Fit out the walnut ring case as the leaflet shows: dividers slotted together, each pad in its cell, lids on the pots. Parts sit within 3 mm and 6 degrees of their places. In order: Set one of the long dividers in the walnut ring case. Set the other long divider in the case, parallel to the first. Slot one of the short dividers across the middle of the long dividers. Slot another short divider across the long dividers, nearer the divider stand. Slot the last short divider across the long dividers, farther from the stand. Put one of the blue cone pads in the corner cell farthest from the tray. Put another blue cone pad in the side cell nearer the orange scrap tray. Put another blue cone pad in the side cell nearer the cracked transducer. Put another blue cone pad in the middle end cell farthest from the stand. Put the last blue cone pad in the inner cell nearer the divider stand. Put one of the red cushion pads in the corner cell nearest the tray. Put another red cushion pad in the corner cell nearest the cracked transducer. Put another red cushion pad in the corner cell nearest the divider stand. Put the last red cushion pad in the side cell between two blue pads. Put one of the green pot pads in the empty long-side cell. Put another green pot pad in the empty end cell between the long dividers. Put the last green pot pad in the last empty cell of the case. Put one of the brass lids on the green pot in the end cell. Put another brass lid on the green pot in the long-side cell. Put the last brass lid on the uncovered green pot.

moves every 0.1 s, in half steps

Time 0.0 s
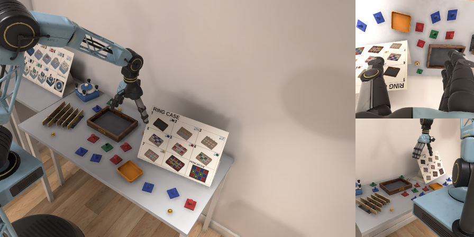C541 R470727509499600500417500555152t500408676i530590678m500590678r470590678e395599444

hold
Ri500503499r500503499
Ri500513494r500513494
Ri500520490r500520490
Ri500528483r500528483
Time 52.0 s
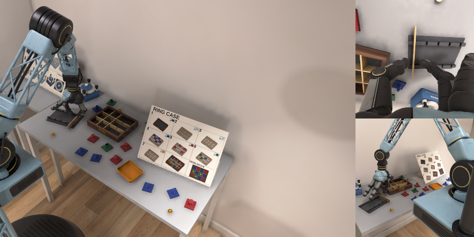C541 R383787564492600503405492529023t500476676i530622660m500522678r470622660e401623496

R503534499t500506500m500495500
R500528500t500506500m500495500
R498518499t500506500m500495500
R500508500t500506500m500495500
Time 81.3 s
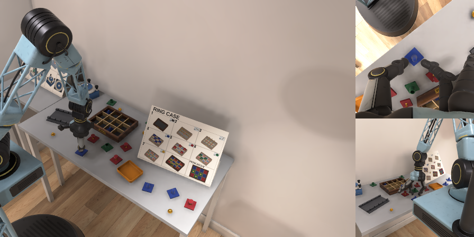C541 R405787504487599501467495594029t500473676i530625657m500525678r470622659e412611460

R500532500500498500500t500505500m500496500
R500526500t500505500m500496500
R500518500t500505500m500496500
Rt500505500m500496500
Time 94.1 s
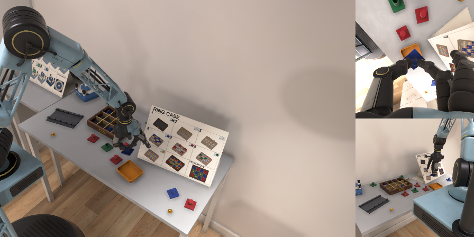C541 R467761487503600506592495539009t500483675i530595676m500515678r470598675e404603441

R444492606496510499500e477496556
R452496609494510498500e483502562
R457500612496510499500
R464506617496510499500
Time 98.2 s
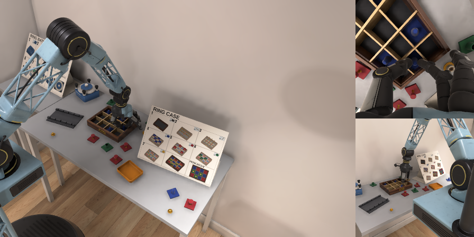C541 R455790550502599514598495521012t500482675i530595676m500517678r470594676e419626484

R498482499
R498470499m500501500
R500462500i500515492r500513493e490480478
R500458500i500519489r500516491e489478476
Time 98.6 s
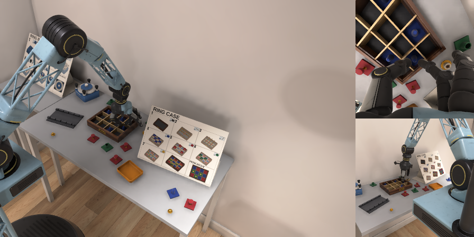C541 R454783550503599514598495521016t500479676i530603672m500518678r470602672e417623481

R501462498i500522486r500521487
R500474500i500515489r500514491
Ri500510492r500509494
Rr500507495
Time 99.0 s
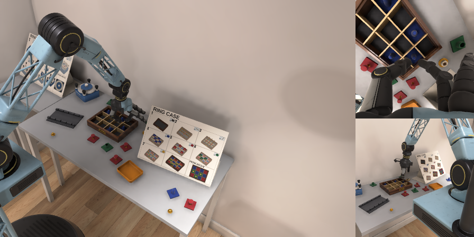C541 R455779550502599514598495521016t500479676i530621660m500518678r470619661e415620478

Ri500505496r500506495
hold
R497490491t500496500i500502498m500504500
R491472474t500492500m500508500
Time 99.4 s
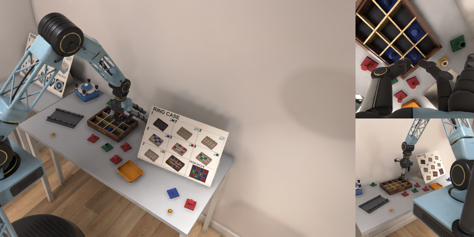C541 R454778549502599514598495521019t500478676i530625657m500520678r470624657e415620478

R486458445498492499500t500492500m500508500
R482458415499482497500
R484468390497470497500
R485474378495464496500
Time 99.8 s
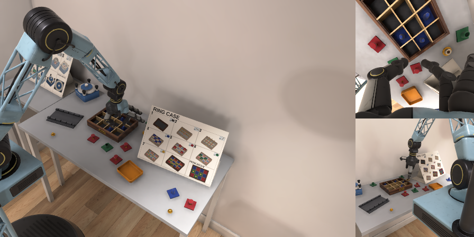C541 R451770532503599513593493535032t500471676i530625657m500527678r470624657e410611466

R492480378495460496500
R499484380495458496500
R509488383495458494500
R517490390495458494500e498484420
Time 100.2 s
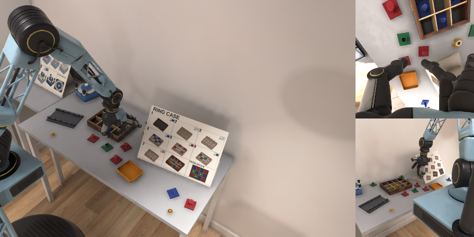C541 R451767508503599511579491560033t500471676i530625657m500527678r470624657e406605449

R522494396497460495500e503490423
R532496397497460497500e504494426
R536496398497462495500e504498432
R544496407497464495500
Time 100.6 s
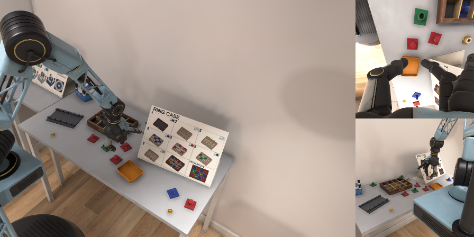C541 R457766488503599511559489580033t500471676i530625657m500527678r470624657e407603434

R554500408497464495500
R564502407497464495500
R576504409499468496500
R586506411499472496500
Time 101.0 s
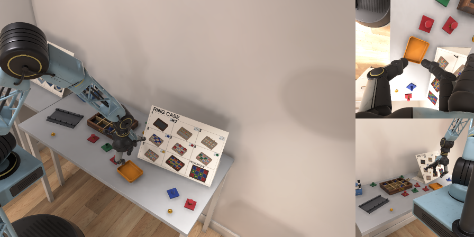C541 R470766469504599511538488592033t500471676i530625657m500527678r470624657e411606420

R597510417
R604512428499494497500e549540444
R609514438e555546450
R615516446e559552460
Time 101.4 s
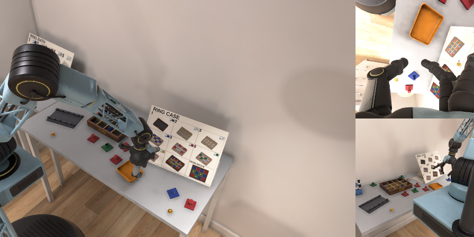C541 R492769455504599511533488594033t500471676i530625657m500527678r470624657e420614408

R618520457e563556471
R620526464e568562477
R620534472e572568485
R613540480e571572493
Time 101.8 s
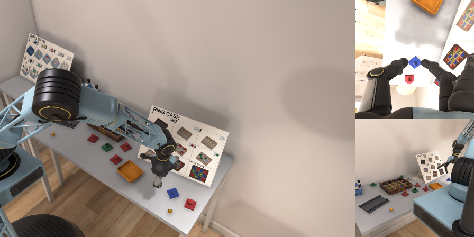C541 R515775448503599511533488594033t500471676i530625657m500527678r470624657e434627402

R595548490e565568499
R571548495e553560504
R542542500e536542505
R518528503e519522506
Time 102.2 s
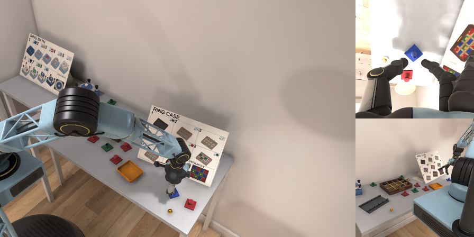C541 R528784447503599511533488594033t500471676i530625657m500527678r470624657e446639401

R503512503e506506506
R497504501501500498500e501500504
hold
hold
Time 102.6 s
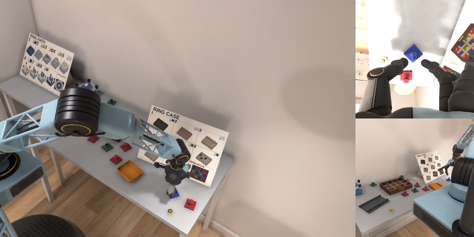C541 R528785447504599511533488594033t500471676i530625657m500527678r470624657e446640402

hold
hold
R499510502500502500500t500502500m500498500
R499522504500504500500t500504500m500495500
R499532504t500504500
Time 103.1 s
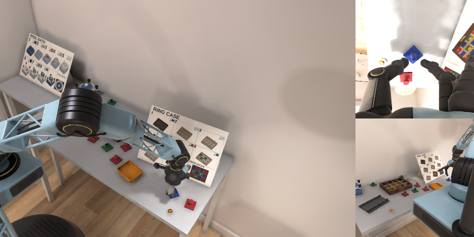C541 R528788447504599511535488593028t500473676i530625657m500524678r470624657e447641403

R497532501500502500500t500504500m500495500
R498526499t500504500m500495500
R497518501t500504500m500495500
R499508502t500504500m500495500
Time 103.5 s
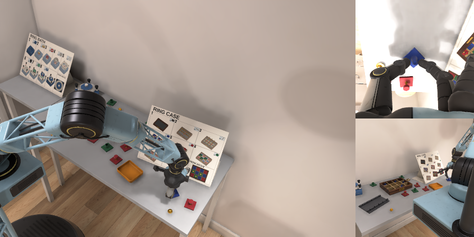C541 R528793448504599511535488593018t500477676i530625657m500519678r470624657e449644403

Rt500504500m500495500
Rt500504500m500495500
Rt500504500m500495500
Rt500499500m500499500
Rt500503499i500498502m500494498r500498502
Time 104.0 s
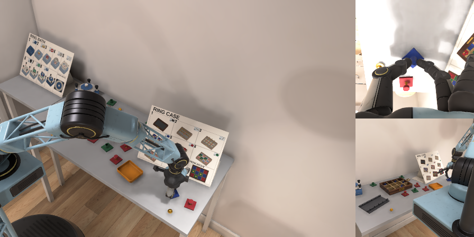C541 R528793447504599511535488593012t500480676i530625657m500515679r470624657e449644404

Rt500506497i500493506m500490495r500494505
Rt500508497m500487494r500493506
Rt500508497i500493506r500492506
R500488500t500508497i500492506r500492506
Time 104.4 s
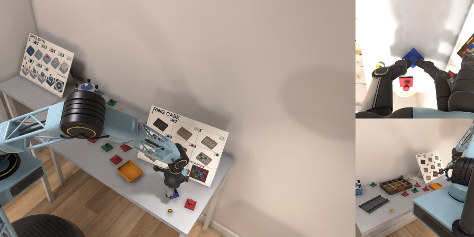C541 R528793447504599511535488593009t500481675i530618663m500513677r470616663e449644404

R497466501i500492506r500492506
R482442509i500492506r500492505
R456426522499494497500i500492505r500492505
R429428539499488497500i500495503r500492505
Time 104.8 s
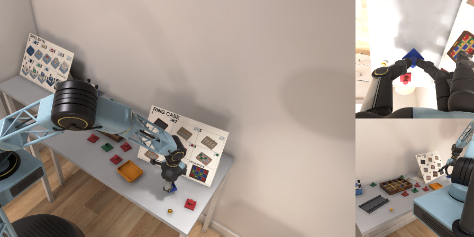C541 R523781450505599511533488594009t500481675i530607671m500513677r470607670e444636404

R411438552499482496500r500492505
R401454562499480496500i500496502r500492504e440434523
R399464569497476495500r500493503e443440528
R399470576498476493500i500495502r500495502e450448535
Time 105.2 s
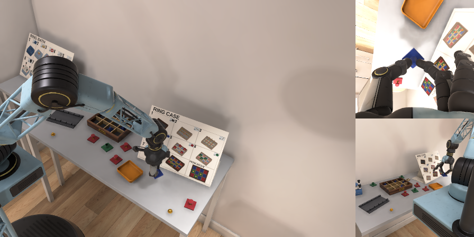C541 R503772463508599511518488598009t500481675i530603673m500513677r470597675e431622410

R402478579498474493500i500496502r500496502e452452540
R404482579500474494500i500496502e455458543
R406486582499472496500i500495502e459466546
R408488587500474494500e462470549
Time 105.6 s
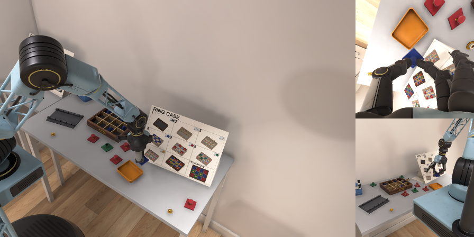C541 R484768479511599512499488599009t500481675i530597675m500513677r470594676e422613419

R411490592500474494500e465474552
R413494592502476494500
R415496593501476496500
R420498597501480496500
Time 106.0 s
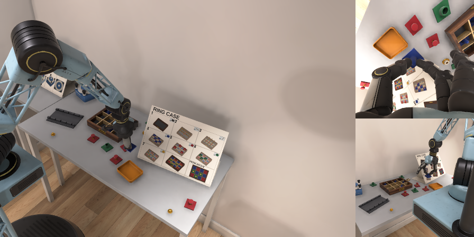C541 R467767498513598514482488598009t500481675i530595676m500513677r470594676e415608430

R422498602501484496500
R425500600501490496500e484494564
R430502598e489500562
R437504596502498501500e493506565
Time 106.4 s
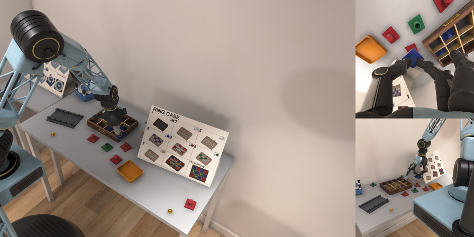C541 R452767517515598515476489596009t500481675i530595676m500513677r470594676e411606444

R440506599
R441506601
R445510604
R447514611
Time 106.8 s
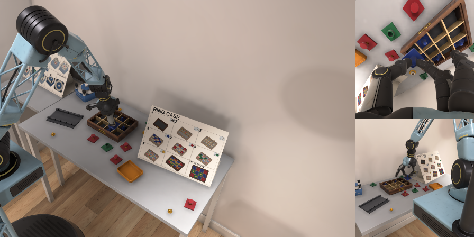C541 R441769538515598515476488596009t500481675i530595676m500513677r470594676e408609459

R448520614
R453524611
R464532598
R473536582502500501500
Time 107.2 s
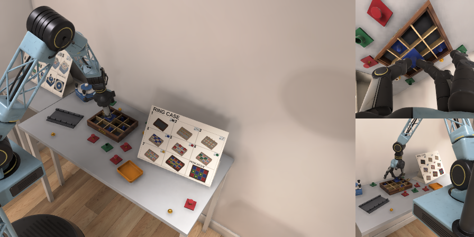C541 R433775559514598515476489596009t500481675i530595676m500513677r470594676e408615476

R484536552
R494528525
R498516506
hold
